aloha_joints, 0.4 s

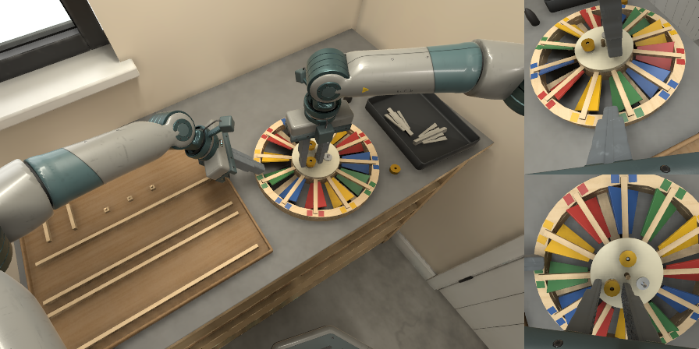R joints 94 25 -96 97 -87 85 -106, 613 -85 926, 0 0 -100, -5 -100 0, 32. L joints 98 33 -115 93 129 -41 124, 639 43 904, -3 -62 -79, -100 5 0, 0. Torso joints 673. Base. Camera 248 128 1549, 50 -12 -86, -28 -96 -3
[1.714, 0.578, -2.015, 1.621, 2.255, -0.715, 2.168, 0.00, 1.635, 0.443, -1.669, 1.693, -1.523, 1.491, -1.850, 0.25, 0.673, 0.000, 0.000, 0.000]

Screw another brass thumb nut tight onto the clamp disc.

[1.712, 0.575, -2.020, 1.619, 2.252, -0.715, 2.170, 0.00, 1.631, 0.443, -1.670, 1.691, -1.527, 1.489, -1.869, 0.00, 0.673, 0.000, 0.000, 0.000]
